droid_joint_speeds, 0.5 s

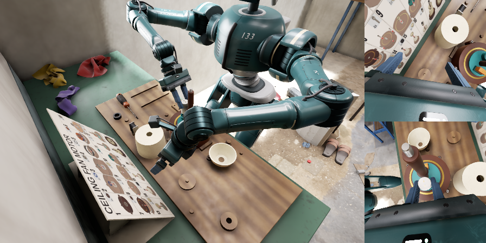R joints 105 36 -103 117 -74 46 -13, 385 9 979, 2 57 -82, 100 -3 0, 29. L joints 100 39 -101 75 -64 65 -39, 590 157 984, 16 -44 -88, -94 -33 -1, 110. Torso joints 359. Base. Camera 784 461 1485, -46 -54 -71, -75 66 -1

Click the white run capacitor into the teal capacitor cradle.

[-0.03, 0.01, -0.02, 0.02, -0.05, -0.04, 0.01, 0.81, 0.00, 0.00, 0.00, 0.00, 0.00, 0.00, 0.00, 0.00, 0.000, 0.000, 0.000, 0.000]
